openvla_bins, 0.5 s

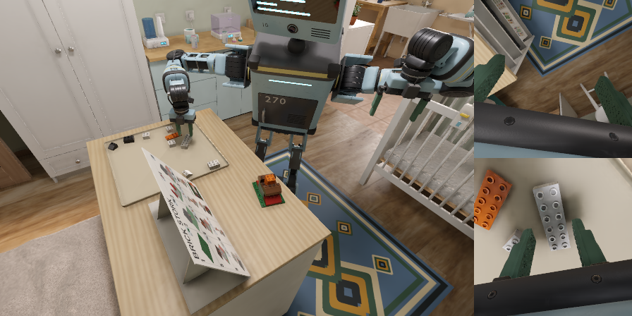R -247 -119 1139, -1 74 67, 99 9 -8, 46. L 498 -140 759, -2 74 67, 97 18 -17, 110. Base. Camera 1583, 2 -74 -67

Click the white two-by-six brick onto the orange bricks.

128 150 145 128 128 128 106 128 128 128 128 128 128 255 128 128 128
